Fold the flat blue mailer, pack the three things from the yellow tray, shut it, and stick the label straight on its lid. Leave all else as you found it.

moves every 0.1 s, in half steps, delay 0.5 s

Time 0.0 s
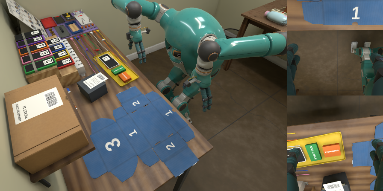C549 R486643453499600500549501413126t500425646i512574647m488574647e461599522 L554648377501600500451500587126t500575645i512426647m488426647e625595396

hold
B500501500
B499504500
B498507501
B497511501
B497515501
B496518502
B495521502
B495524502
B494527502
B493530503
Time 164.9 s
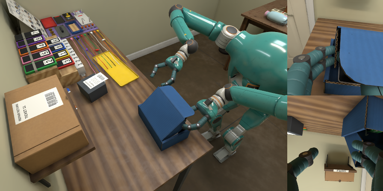C549 R513651409430544444568517428062t500460645i512539647m488539647e546617515 L538657345418534454449494586000t500508645i512494646m488494646e621601318

R495476496521482496500
R495478496522482495500
R495478493519480495500
R495478493519482495500
R495480493519482495500
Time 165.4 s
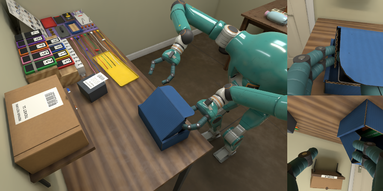C549 R512645408442558443579525445063t500459645i512540647m488540647e548611517 L538657345418534454449494586000t500508645i512494646m488494646e621601318

R499482492519484495500
R500484490518484497500
R501486486518482497500
R501486480519482495500
R504488473523480493500
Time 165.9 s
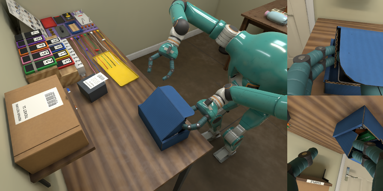C549 R512639407455571446589530465063t500459645i512540647m488540647e548607514 L538657346418534454449494586000t500508645i512494646m488494646e621601318

R511492465525478495500
R516498459522480495500e492478431
R518500455522482495500 Li500510496m500519490
R518504455521482496500
R518504455519480495500
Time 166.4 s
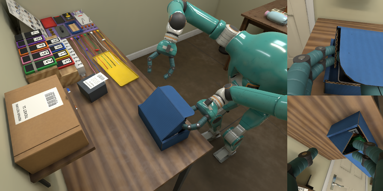C549 R513635403467582454594530486063t500459645i512540647m488540647e545604505 L538657346418534454449494586000t500508645i512494646m488494646e621601318

R515504456519482495500
R517504454521482496500
R518504455521482496500
R518504455519482495500
R516506459519484495500
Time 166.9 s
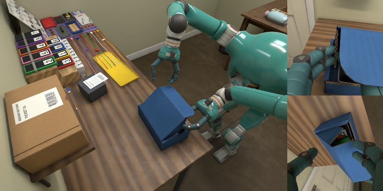C549 R518635392479592467596526510063t500459645i512540647m488540647e543599486 L538657345418534454449494586000t500508645i512494646m488494646e621601318

R517512460518484497500e520496428
R519528454519482495500
R521540452521480494500
R514532467514488496500
hold
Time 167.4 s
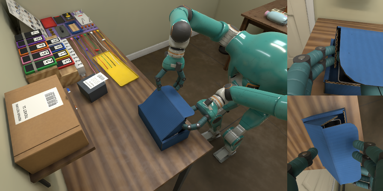C549 R523636381488598483594517531063t500459645i512540647m488540647e544598465 L538657345418534454449494586000t500508645i512494646m488494646e621601318

hold
R497504500499500502500
hold
Lt500485492i500507497m500515492
Lt500495498i500503499m500505498
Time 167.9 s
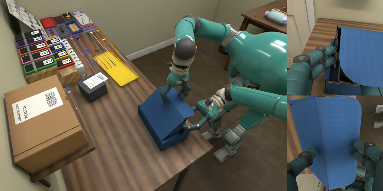C549 R528642371494600497589507545064t500459645i512540647m488540647e549600445 L538658345418533454449495586000t500508645i512494646m488494646e621601318

Lt500501500i500499500m500499500
Lt500502500i500498500m500498500
Lt500503500i500497500m500497500
Lt500504500i500496500m500497500
Lt500514500i500487500m500487499
R499502502 Lt500522500i500483500m500480499
Lt500522499m500479498
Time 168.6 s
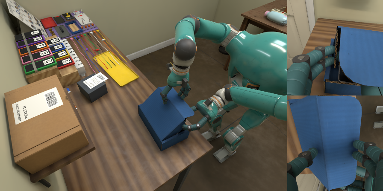C549 R528643371494600497589507546064t500459645i512540647m488540647e550601444 L538658345418533454449495586000t500509645i512492646m488492647e621601318

Lt500517499m500490500
Lt500510498m500499500
Rm500501500 Lt500505499i500499500m500503501
Lt500501500
Lt500498501
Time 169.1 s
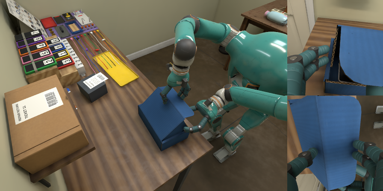C549 R528643371494600497589507546063t500459645i512540646m488540647e549601444 L538658345418534454450495586030t500525645i512479646m488478646e621601318

Lt500496501m500501500
Lt500495501
L500498500t500495501
Ri500501501 Lt500495501
Lt500496501
Ri500502501 Lt500496500
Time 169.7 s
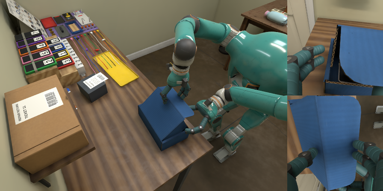C549 R528642371494600497589507546063t500459645i512539646m488540647e550601444 L538658345418534454450495586046t500536644i512473646m488473647e621601318

Lt500497500
hold
Ri500503500 L504498501
L521492509501500498500
L537486515501502498500t500504500i500496500m500496500
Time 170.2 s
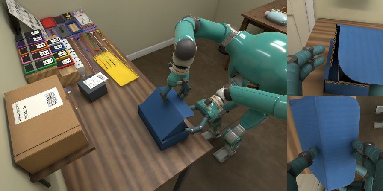C549 R528643371494600497589507546063t500459645i512539647m488540647e550601444 L538658346418534454449495586039t500530646i512473646m488473646e621601318

L540484502502508494500t500515500i500487500m500488500
L536486481502512488500t500527499i500479500m500480500
L534490458503518484500t500536497i500474500m500474500e594486451
L530494444505522481500t500542494i500472500m500472500e615496444
L528496440505526478500t500543489i500472500m500471500e621518444
L524498445503528477500t500533486i500475496m500475496e613528453
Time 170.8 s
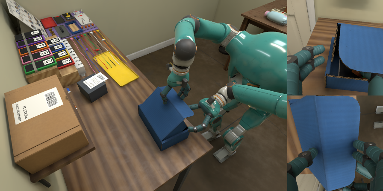C549 R528643371494600497589507546064t500459645i512540646m488540647e550601444 L542656347418534454450495586038t500527646i512473646m488473646e622600318

Ri500499500 L515504453501528480500t500518489i500473489m500473489e588528468
L505506463501528483500t500508494i500477487m500477487e562524481
L499510473500528484500t500501500
Ri500499500 L495510481500526487500t500499500
L493512484500526487500t500498501
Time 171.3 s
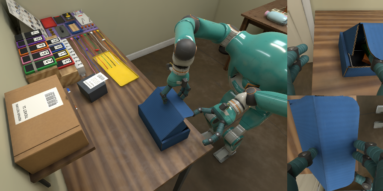C549 R528643371494600496589507546065t500459645i512541647m488540646e549601445 L551654337418548469465499594123t500578642i512438647m488438647e647599305

L490514484499526486500t500499500i500498499
L488516483499528486500e495510496
L489516486497528487500e490510497
Rt500500501 L489516486499528489500
Ri500499500 L488514490500530490500
